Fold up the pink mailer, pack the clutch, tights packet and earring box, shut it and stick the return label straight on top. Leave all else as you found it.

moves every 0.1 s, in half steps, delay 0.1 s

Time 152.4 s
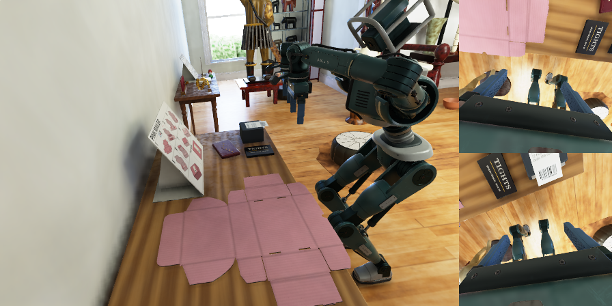C528 R559598555501600501501499600110e586554624 L552590473500600499500501600110e600546417

hold
B500501500
B501505501
B501510502
B502515503
B502519503
B503523504
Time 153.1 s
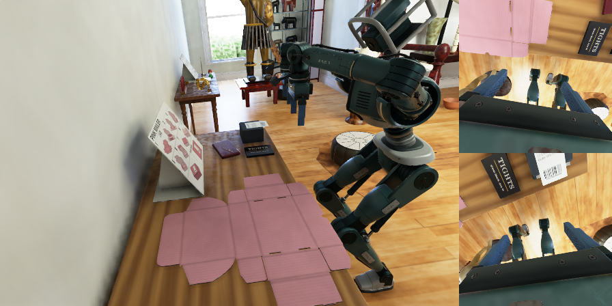C528 R558598548501600501500499600110e585554618 L552590466500600499499501600110e600546410

B503527505
B504530506
B504533506
B504535506
B504536506
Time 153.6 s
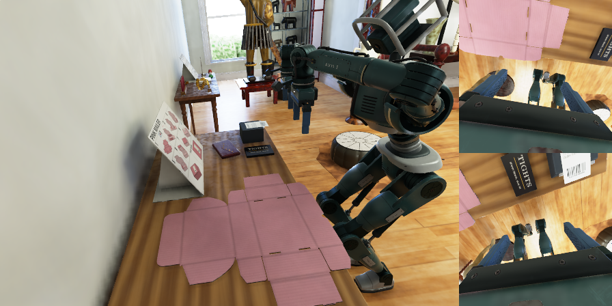C528 R556599531501600501498499600110e581554599 L551590449500600499498501600110e601546392

B504536506
B504536506
B504535507
B504534507
B504532506
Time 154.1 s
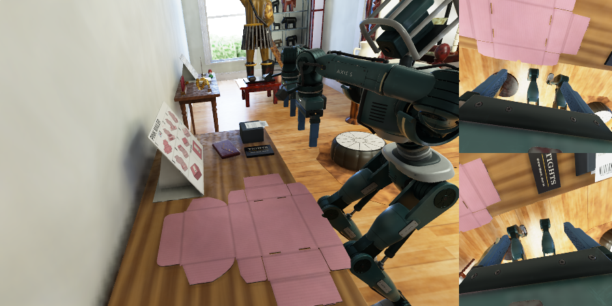C528 R553598508501600501495499600110e577554577 L551590426500600500495500600110e602546370

B504529505
B504526504
B503522504
B502518503
B501514503
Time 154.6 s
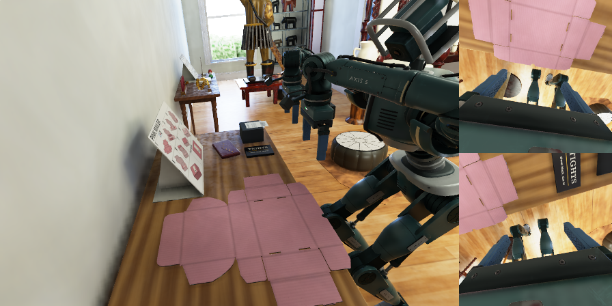C528 R552599492501600501494499600110e574554562 L551590409500600500493500600110e603546356

B501510502
hold
hold
B500500500
B500502500
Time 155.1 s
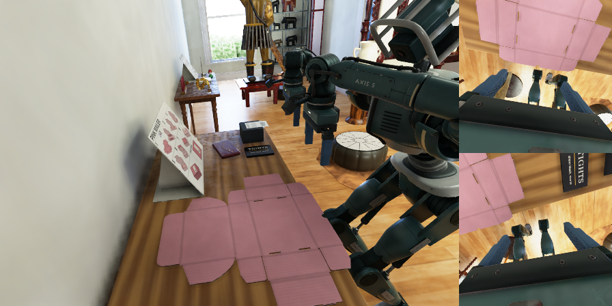C528 R551599488501600501493499600110e574554559 L551590406500600499493501600110e603546353

B500504501
B501504501
B501505501
B501506501
B501506501
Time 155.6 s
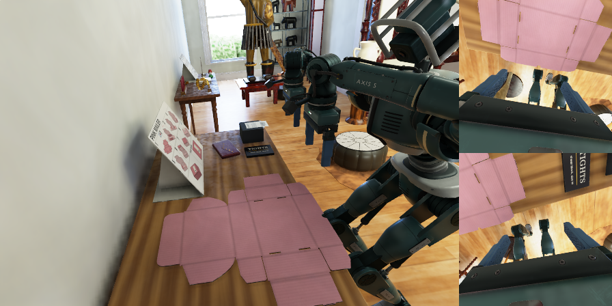C528 R551599486501600501493499600110e573554557 L551590403500600499492501600110e603546350

B501507501
B501508501
B501508501
B501508502
B501509502
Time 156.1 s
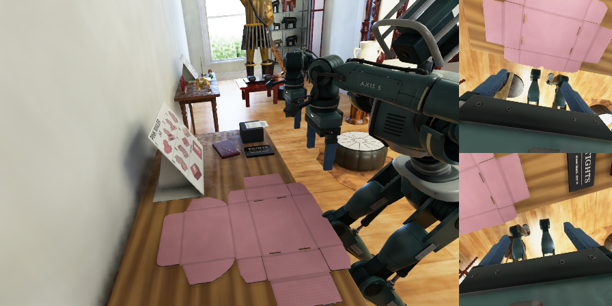C528 R551598481500600501493499600110e572554552 L551590398500600500492500600110e603546346

B501510502
B501510502
B501510502
B501510502
B501511502
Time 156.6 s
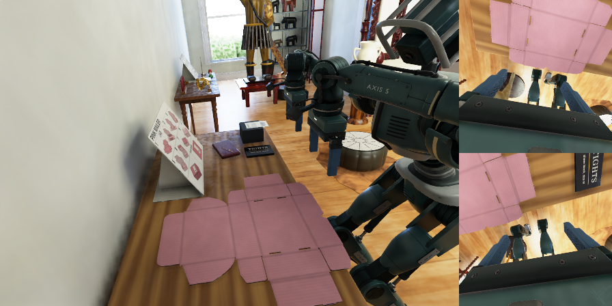C528 R550598475500600501492499600110e572554546 L551590392500600499491501600110e604546340

B502511502
B502510501
B501510501
B501510502
B501510502
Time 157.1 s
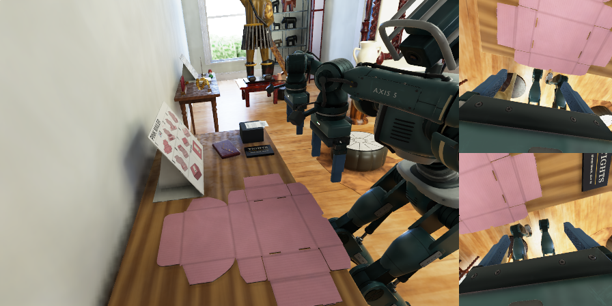C528 R550598468500600501491499600110e571554539 L551590385500600499491501600110e605546334

B501509502
B501509502
B501508501
B501508501
B501507501
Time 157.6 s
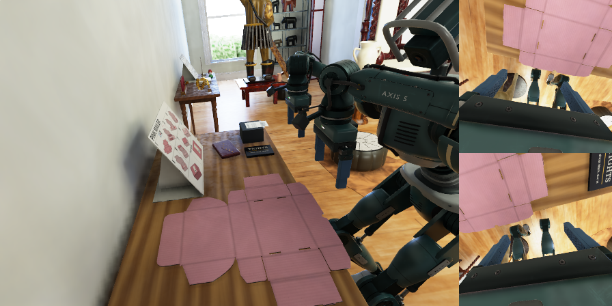C528 R550598462500600501490499600110e570554534 L552590380500600500490500599110e605546329

B501507501
B501506501
B501505501
B500504501
B500503501
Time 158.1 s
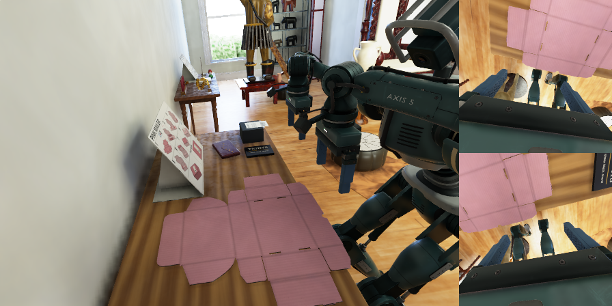C528 R550599459500600501490499600110e570554531 L552590376500600500490500599110e606546325

hold
B500501500
hold
hold
hold
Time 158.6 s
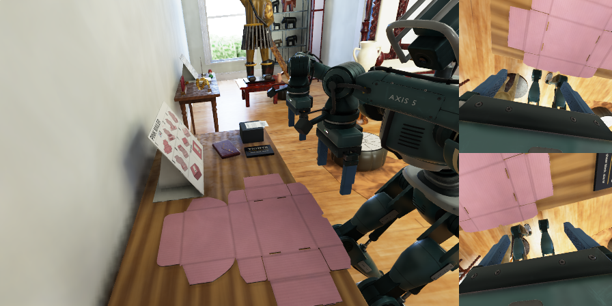C528 R550598458500600501490499599110e570554530 L552590375500600500490500599110e606546325

hold
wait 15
B503500506
B508499518
B513498528
B512498526
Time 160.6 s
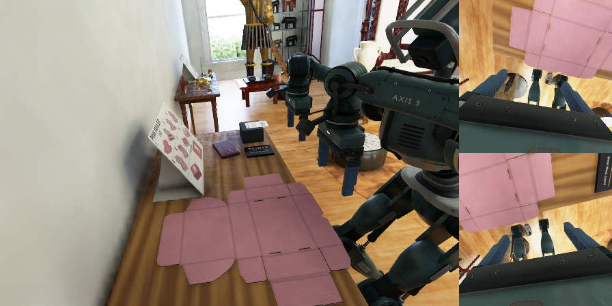C528 R546598453500600501485499599110e562554526 L552590371500600499485501599110e608546323

B507499513
hold
hold
hold
hold
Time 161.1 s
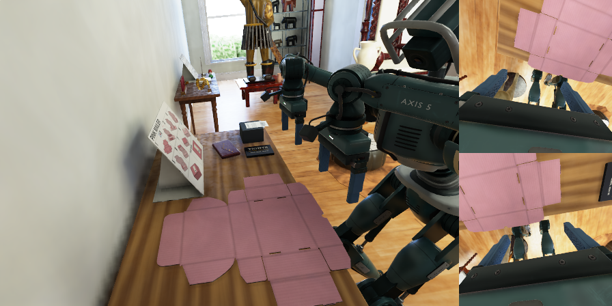C528 R544598451500600501483499599110e559554524 L552590369500600500483501598110e609546322

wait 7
L498502499499502502500
L494502500501506504500
L487504502502510507500
L482506502501514509500
L478508503500518513500
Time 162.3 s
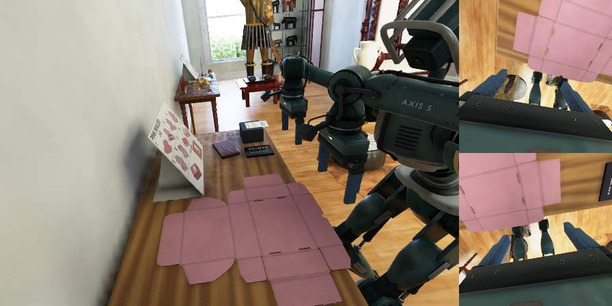C528 R544598451500600501483499599110e559554524 L549590369495600500490499599110e609547321

L472510501499524515500e501502498
L465510503498528518500e501502498
L460508505497532522500e501506496
L458508504496538524500e502508494
L456506506495542528500e502510494
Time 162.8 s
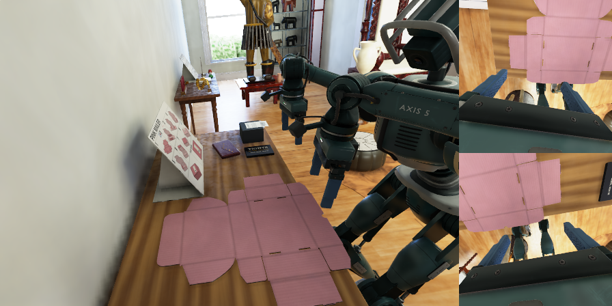C528 R544599451500600501483499599110e559554524 L539593370478597502519503598110e609548321

L452504509491546531500e502510494
L450500510486550533500e500510494
L447496511483554536500e500512494
L446492515480556540500e501514492
L447488519477560543500e500514494
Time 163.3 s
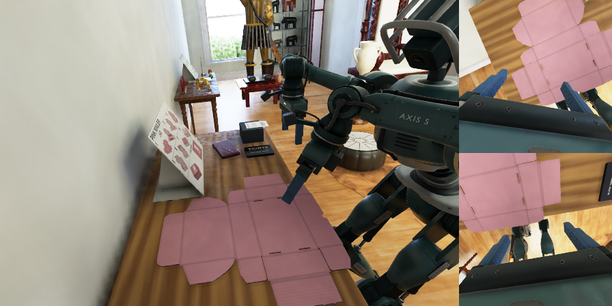C528 R544599451500600501483499599110e559554524 L527593372452588506555525580110e609551319

L447482524471564547500e503514492
L448474526465566551500
L453462532461566558500
L456450540454568566500
L462436548448570575500
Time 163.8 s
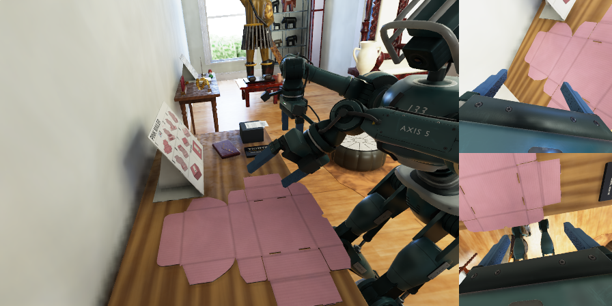C528 R544598451500600501483499599110e559554524 L511584381421556523560579513110e609556317

L475420555445568585500
L491412556444562588500
L508412556446556587500
L523418555451552585500
L539430552455548582500
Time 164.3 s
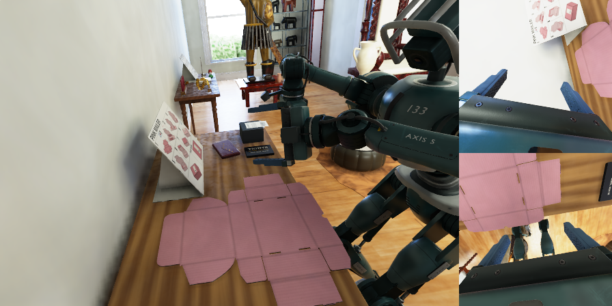C528 R544598451500600501483499599110e559554524 L510561397417508556476584452110e610560315

L551446548453546579500
L561468545451544574500
L566488540450542571500e507514492
L568512535447542566500e502518494
L567540528443542561500e502516494
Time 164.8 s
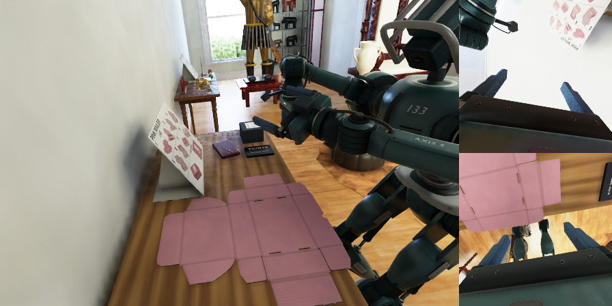C528 R544598451500600501483499599110e559554524 L527555409449496586415517450110e612564313

L566560519439542559500e501514496
L562576509438544557500e499512497
L556590496437544552500e499512497
L550598486436544550500e498506499
L543604473435544545500e496508501
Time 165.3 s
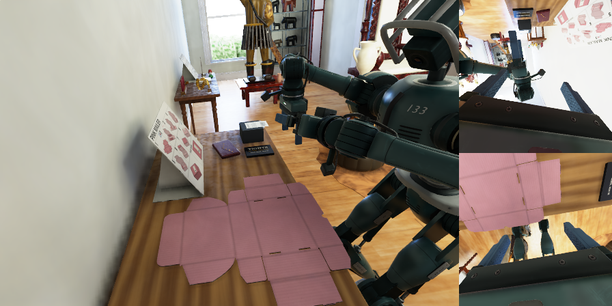C528 R544599451500600501483499599110e559554524 L543577410480533592413452499110e612567312

L537602462437544541500e493508502
L530598451439544536500e493508502
L524590443440544532500e492504504
L517580438444542527500e492502504
L514568435448538522500e492504504
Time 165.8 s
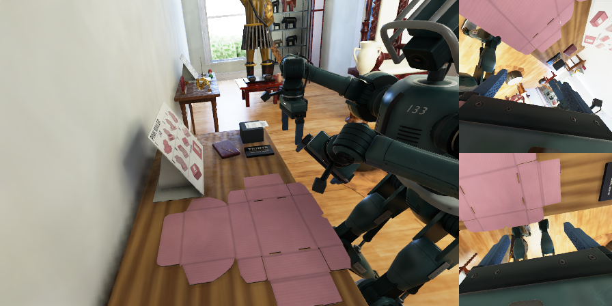C528 R544599451500600501483499599110e559554524 L551602396496576564445445562110e610569313

L510558434451536519500e492504504
L506548434454534516500e492504504
L502538439458530511500e492500504
L503530444463524508500e495502502
L501522449468520506500e495502502
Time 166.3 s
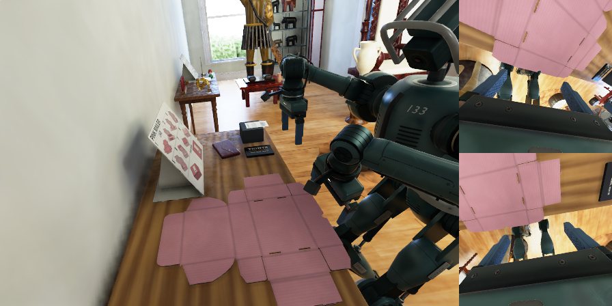C528 R544598451500600501483499599110e559554524 L553614380499595531473469591110e609570313

L501514456473518503500e495502502
L497510465478514503500e495502502
L498508474482510502500e495504502
L500504481489508500500
L500502489494504500500
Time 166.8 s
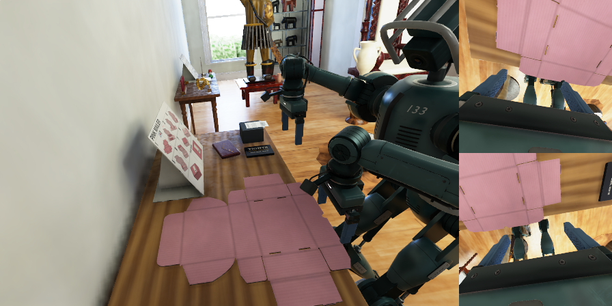C528 R544599451500600501483499599110e559554524 L553618369499599510488490599110e608571313

hold
L500500500
hold
hold
R504528506498502499460 L507510498500500500460
R509554512496502499460 L512522496500500500460
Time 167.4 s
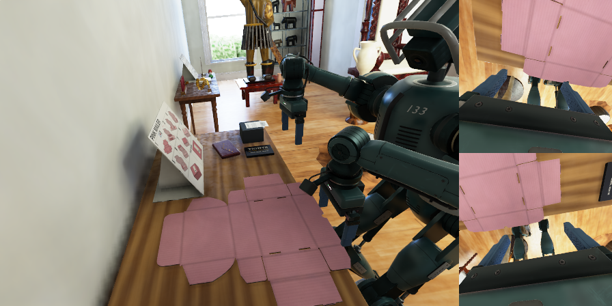C528 R544599451500600501483500599109e559556525 L553618369499600509488491599109e608571313

R510564514496502501460 L515528495500500500460
R509562512496502501460 L514528496500500500460
R511562512494502500460 L514526496500500500460
R510562514494504500462e508526526 L515526495500500500463
R510562514496504499500 L515528495
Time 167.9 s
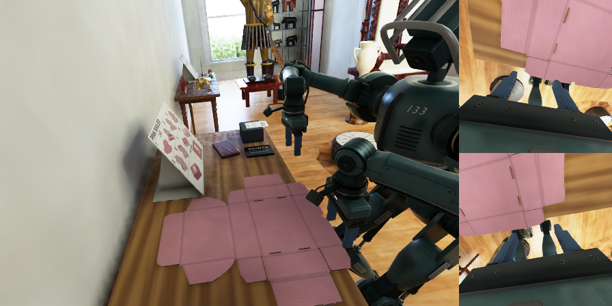C528 R547618455501600495486505599060e560564532 L557626367499600508488492599059e612574311

R509564512496502499500 L517530495
R507570511496502501500 L514538496
R507578511496502501500 L511552498
R504596508 L506580496
R501608504e496546501 L501600496
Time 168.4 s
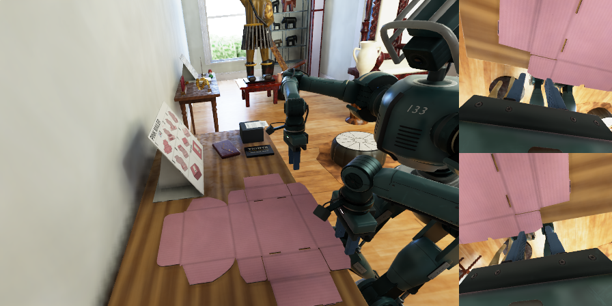C528 R549637458501600492487508599040e560575537 L561637366499600508488492599040e615580310

R499584502e495534496 L501582498
R500548500e496520494 L500548500
R500522500e498508495 L500522500
R500510500 L500512500
hold
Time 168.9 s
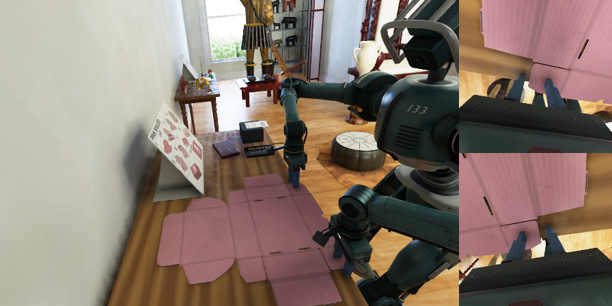C528 R549652458500600492487508599040e559580536 L561651366498600508488492599040e614584310

hold
R505506485 L496508511
R510504472 L490504522
R510504472 L490502522
R505500485496502499500 L495500513
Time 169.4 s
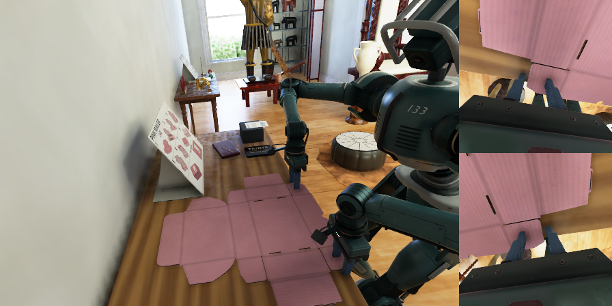C528 R550652455500600493487507599041e557580532 L560651368499600507488493599040e611584311

R505492491 L497490508
R505482491 L497480508
R502470488 L498470512
R503464486 L498466516
R503460480494498498500 L499462521506500502500e496482501
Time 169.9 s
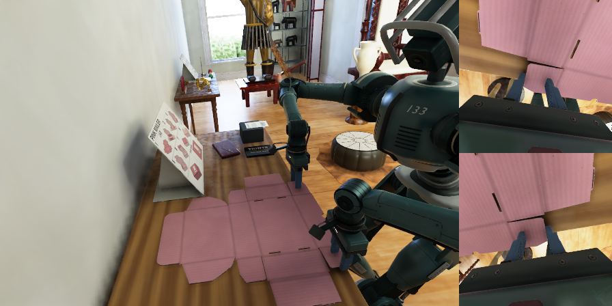C528 R551648454501600493488507599041e557578532 L559647369499600507488493599041e611582311

R505460474492498497500e498488495 L499460527508500501500e495480502
R506460466490500499500e495488490 L496462535510502501500
R506464460487500500500e494490487 L497466539513502500500
R506472453482498498500e495494490 L494472547518500502500
R508480448476498496500 L494480553525500502500
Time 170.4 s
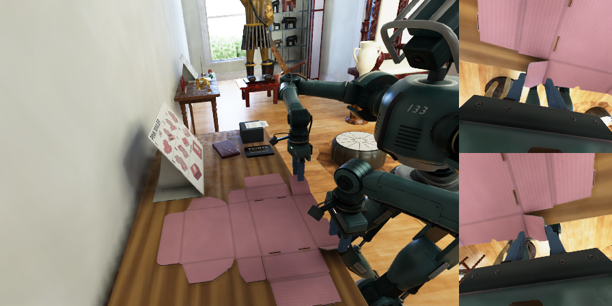C528 R552636446501599485488515598041e556574530 L559635376498599515488485598041e609577312

R508490439468498495500 L493490561533500503500
R508502435461500495500 L492502565539500503500
R507520437462500493500 L492518565539500503500
R508536441468500493500 L492534561535500504500
R506552447478500497500 L492552552525500502500
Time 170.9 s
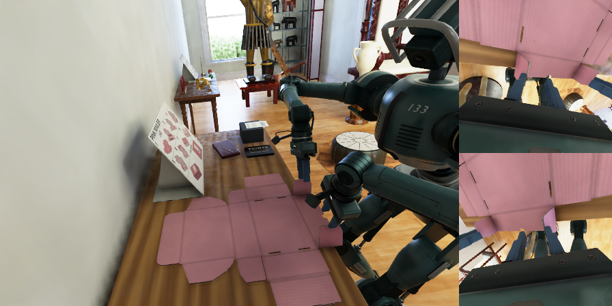C528 R554635432505591459489541591040e556582530 L557634391495591541488459590040e609583312

R504542451484500499500 L494542549514500503500
R506546466 L496546537508500503500
R502548477 L497546522
R500530489 L499530510500500500500
R500506500501500503500 L502506501497500501500
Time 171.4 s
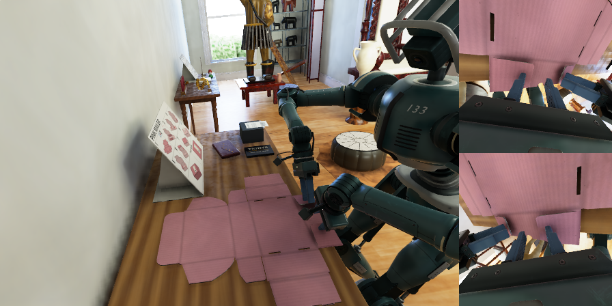C528 R555647422506587451490550586040e554589524 L555646401493587550489450586040e605589315

R500478513511500512500e495468496 L502478488488500509500
R500454525521500520495e492442493 L505454474476500515494
R500454532522502527500 L505456468472498520500
R497476533524506528491 L505476468471494522489
R495486532524506528500 L503486467471494522500
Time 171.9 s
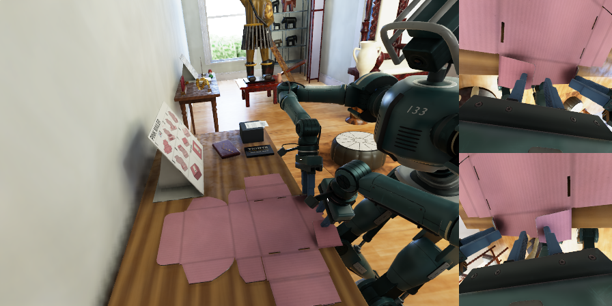C528 R554639428491593463484535592030e553578522 L556638396482592533493465593029e606583314

R497490533524506529494 L503490467469494523494e497476501
R494502534527508531500 L502502465466494524500e492480506
R492512535531508532494 L500512464464492525494
R490516535531510534500 L499518461464490525500
R491514533527510531500 L497514465466492524500
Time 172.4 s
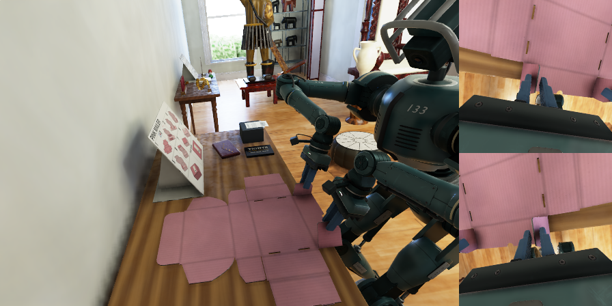C528 R552640438458590492485502599016e550570511 L557639385457590498491498600016e604579315

R495508521517506519500 L499508478478494515500
R499504508506502508484 L500502494492498506484
L500500500
R500500500 L500500500500500500500
R500500500
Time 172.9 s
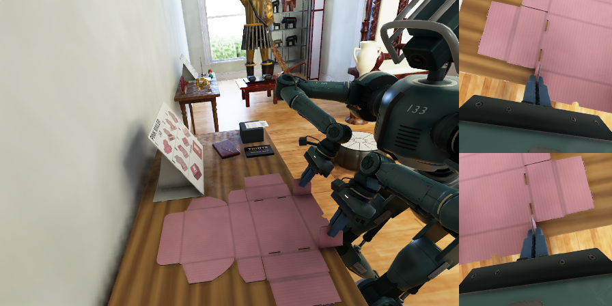C528 R551641441449586499488494599002e549570506 L557640382451586489489507599002e601580317

hold
hold
R494498500504500482507 L492498497500498483507
R485494499507498462500 L484494497502498463500
R477492500508498446500 L475494493504498446500
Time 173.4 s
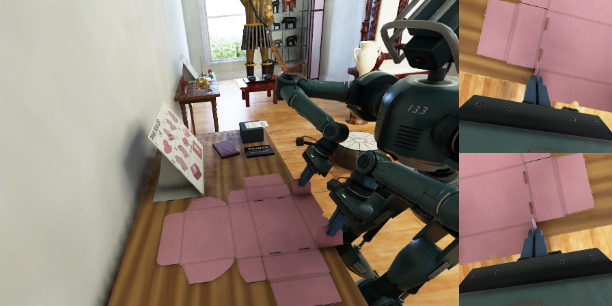C528 R550640440461592501487493599003e550569510 L555639382463592490490507599002e600578318

R473494499507500437500 L470496494505498436500
R469496498507500431500 L468498495507498432500
R469500498507498431500 L468502495507498432500
R470506496507498432500 L470508496506500434500
R472510496507498437500 L471510498505500438500
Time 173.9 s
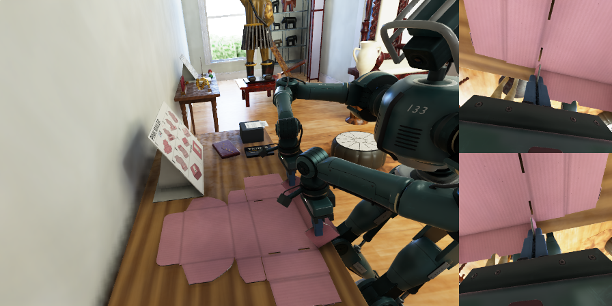C528 R541639439529595510483495598003e549576507 L546638381530595498493504600003e587578330

R473514497505498451500 L473514499505500451500
R475518498501498466500 L475518498506500466500
R475524498500498483500 L475524498505502485500
R473530497497498497500 L473530499503502497500
R475534498495498502500 L475534498503502503500
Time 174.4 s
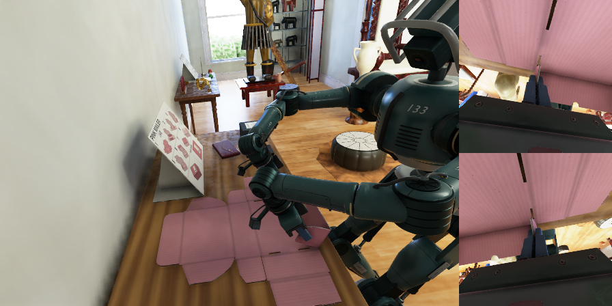C528 R535642439550586512481497598003e547584495 L540641380551586501494502600002e577584344

R479534499 L479534499505502504500
R488526498495500502500 L487526500
R494516500497500503515 L496518501503500503515
R498510499497498503500
hold
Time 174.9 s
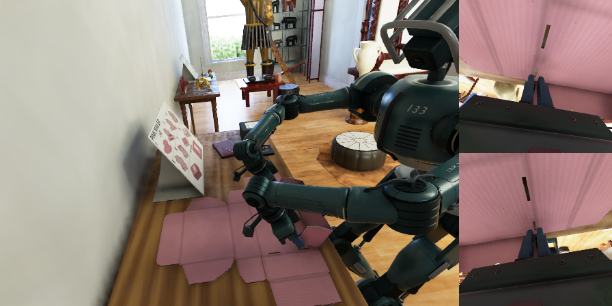C528 R532647438550586510481500598018e548586494 L538646380550586503494500600018e576586345

R500500500
R496496501499500502504 L496494501499502502504
R482470498 L481470500
R466444494500500500504 L465444498500500500504
R460432492 L458432498
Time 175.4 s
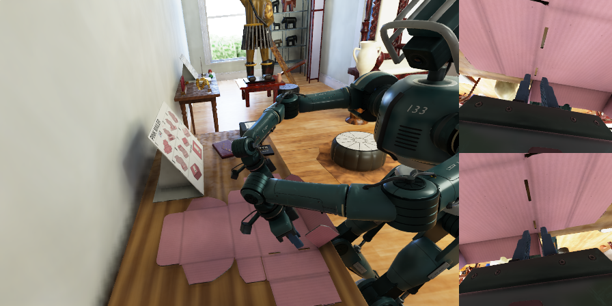C528 R528641438549587510481500598026e547583492 L534640379550587503495500600026e574583348

R463438498499500502514 L462438493501500503514
R475462523495502515500 L480462472500498517500
R490488552491504531500 L503488448500496532500
R500496568491506539500 L516498436503494539500e570478385
R502496573487508542500 L517498428504494544500
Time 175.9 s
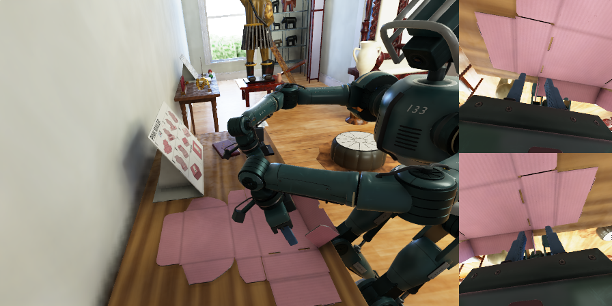C528 R523632449527596502484502599040e549575507 L531631367527596505492497600040e582576336

R501498577487508544500 L518498424503492546500
R500496578487506544500e552484624 L518496426502492547500
R500510572489504537500 L514510431503494539500
R497534563492504523500 L509534438502496524500
R492564552 L504564446502498505500
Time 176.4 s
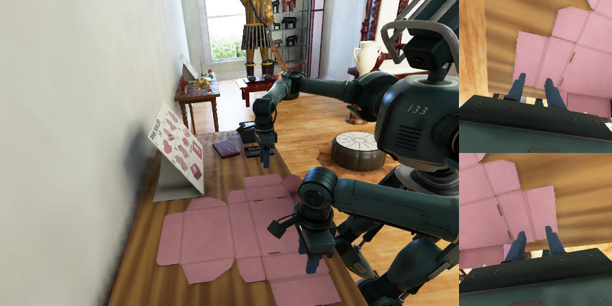C528 R522634467496600491487508599040e561574538 L534634350493600507488492599040e606578314

R488590547501500492500 L501588454503500492500
R491586533502500488500 L499586466501500490500
R497560514 L499562485500500494500
R501532503 L501532498
R500514500 L500514500
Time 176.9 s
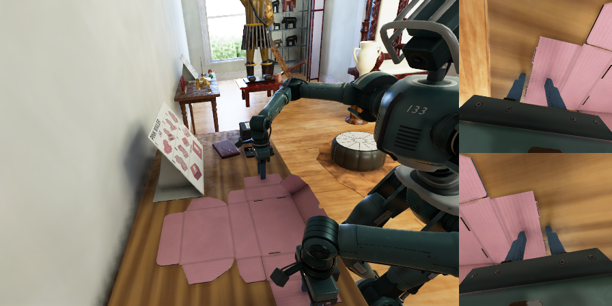C528 R521652474501600491488509599040e562582540 L535651343499600509488491599040e605584314

L500506500
R498506499
hold
hold
R500504487 L495504513
R500504477 L492504523e489494507
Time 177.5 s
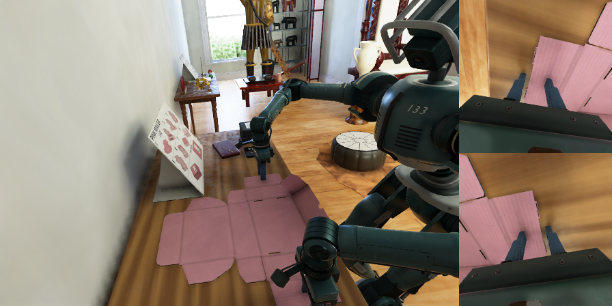C528 R521652473501600492488508599040e562582539 L535651343499600508488492599040e605584315

R500504477498500499500 L492502523
R500500487 L495500513
R501492490 L497492509
R501482490 L497482509
R502472488 L498472512
